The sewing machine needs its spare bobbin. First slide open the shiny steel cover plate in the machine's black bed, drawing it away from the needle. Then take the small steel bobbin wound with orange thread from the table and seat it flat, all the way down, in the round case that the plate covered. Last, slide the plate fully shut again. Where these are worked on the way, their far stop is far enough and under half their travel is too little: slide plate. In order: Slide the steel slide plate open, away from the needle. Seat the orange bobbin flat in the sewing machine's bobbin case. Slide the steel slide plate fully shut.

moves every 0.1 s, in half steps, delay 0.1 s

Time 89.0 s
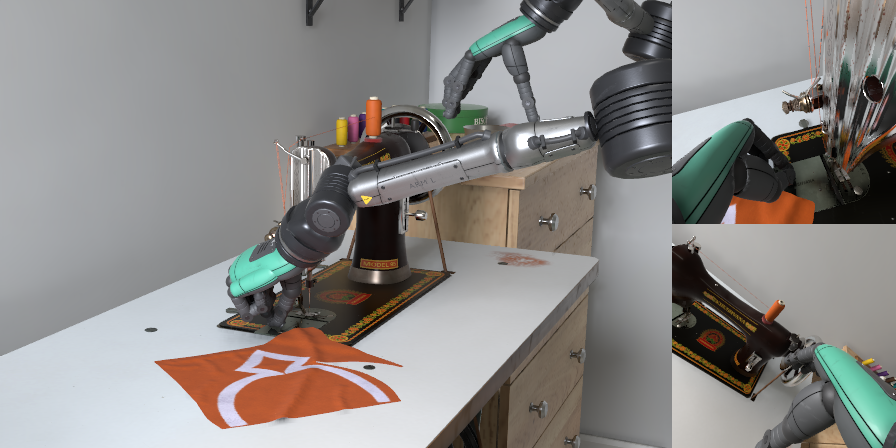C512 R550538619500600500409500541096t515488623i521606624m504606625r487607622l472604602e621513675 L480594562512590541595501470000t517458623i517450625m507455563r490457557l478458551e571526502

L507520511
hold
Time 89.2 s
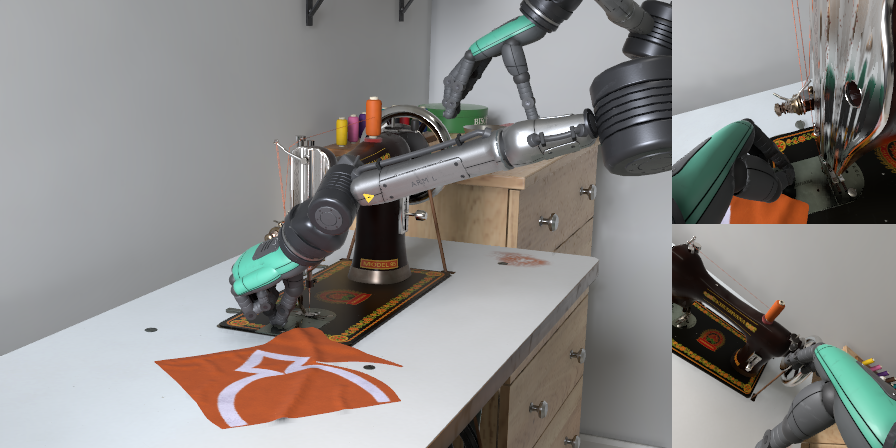C512 R550538619500600500409500541096t515488623i521606624m504606625r487607622l472604602e621513674 L481594563512590541596501470000t516458623i517450625m507455563r489457556l478458551e571525502

hold
L504520501
L504518501
L504508501
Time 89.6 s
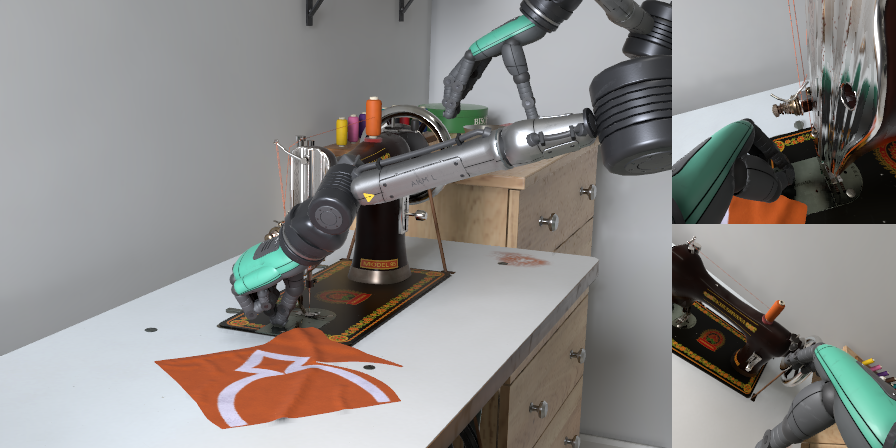C512 R550538619500600500409500541096t515488623i521606624m504606625r487607622l472604602e621513674 L481594563512590541595501470000t516457623i517450625m507455563r489457556l478458551e571525502

L504494501
L505478494
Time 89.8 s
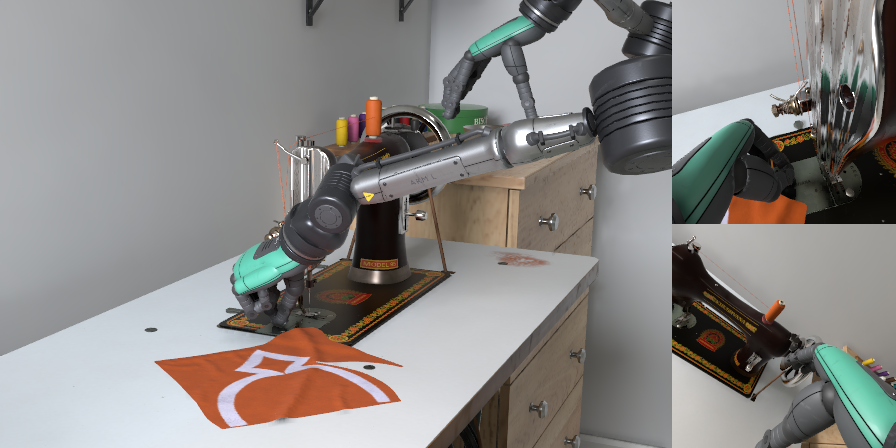C512 R550538619501600500409500541096t515488623i521606624m504606625r487607622l472604602e621513675 L481594563512591541595500470000t515457623i517450625m507455563r489457556l478458551e571525502

L506462481t504469484i507533480
L511448462t502487495i503515493m500500502r500501502l500501501
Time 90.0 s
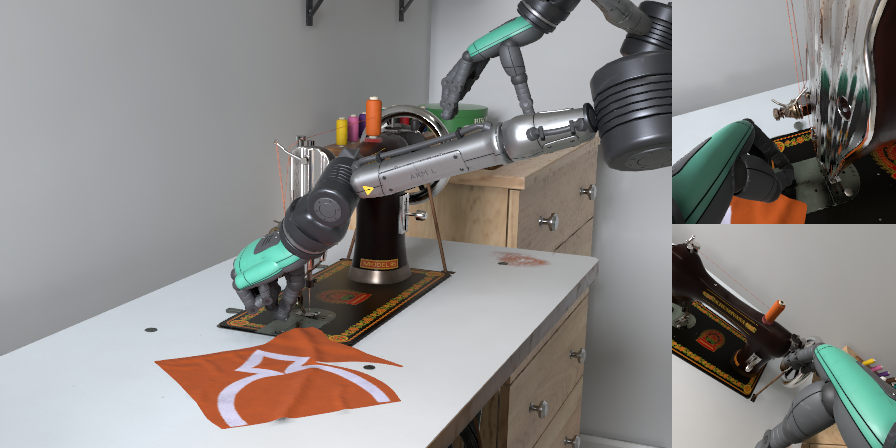C512 R549538619501600500409501541096t515488623i521606624m504606625r487607622l472604602e621513675 L481592563513591540595500470000t515458623i517450625m507455563r489457556l478458551e571524501

L517442446t500523505i498476504m500501506r501503504l501501503
L528438437t500548502i498453501m500503509r500501506l501503506
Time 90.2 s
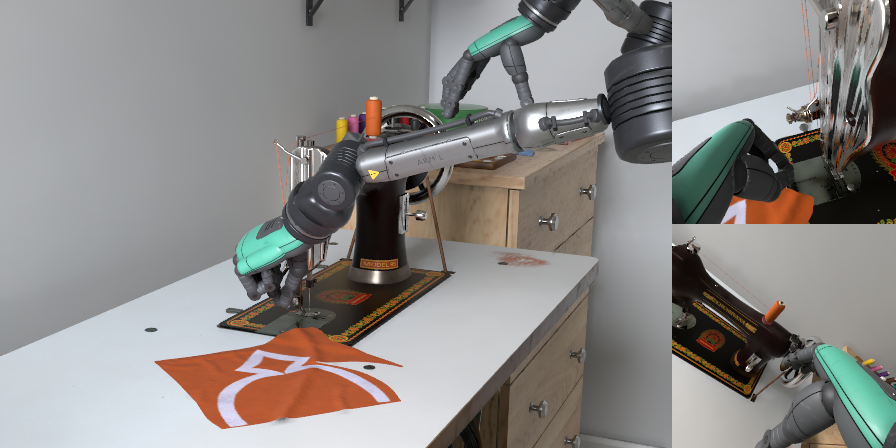C512 R549538619501600500409500541096t515488623i521606624m504606625r487607622l472604602e621513674 L483586558513591540595500470000t515458623i517449625m507455564r490458557l478459551e573522498

L539440436t499552499i497448498m499501508r500501504l501502507
L546438440t500535496i500465495m499500505r500500503
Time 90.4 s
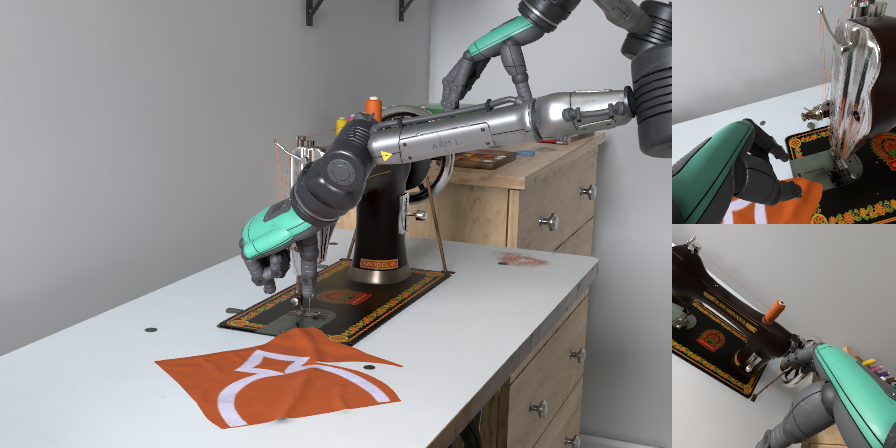C512 R549538619501600500409501541096t515488623i521606624m504606625r487607622l472604602e621513674 L486579551512591540595500470036t514488628i514418629m507457570r490459561l479461555e577520492

L548438441m500499503r500500502
L545440444r500500502
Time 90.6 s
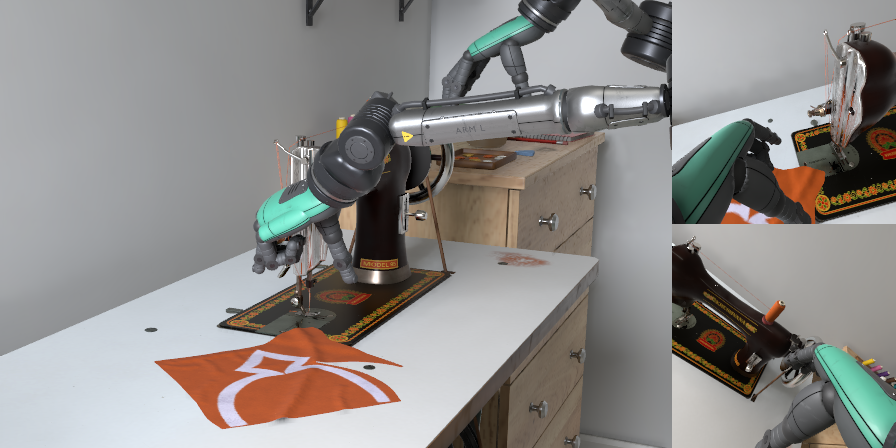C512 R549538619501600500409501541096t515488623i521606624m504606625r487607622l472604602e621513674 L489574546512591540595500470065t514507624i514399625m506457573r490459563l479461558e583519485

L540448450i501499500r500500502l500500501
L530460462r500500502
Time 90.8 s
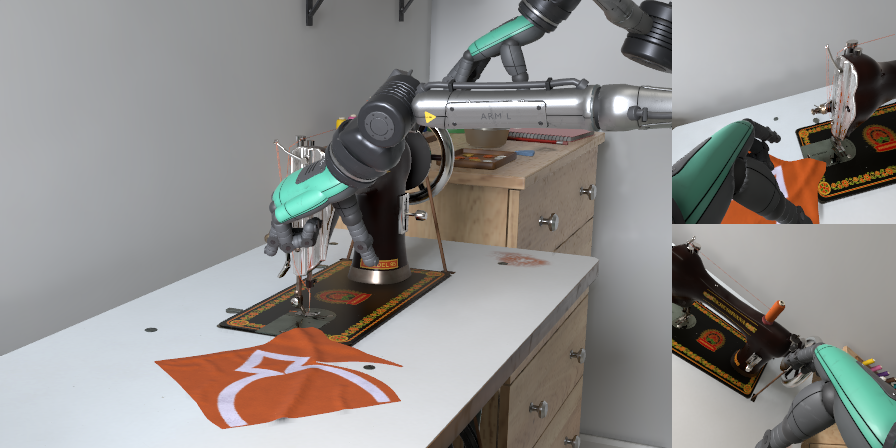C512 R549538619501600500409501541096t515488623i521606624m504606625r487607622l472604602e621513674 L495567539512591540595501470071t515511623i515395624m506457574r490459564l479461559e589521480

L522474474
L512486486
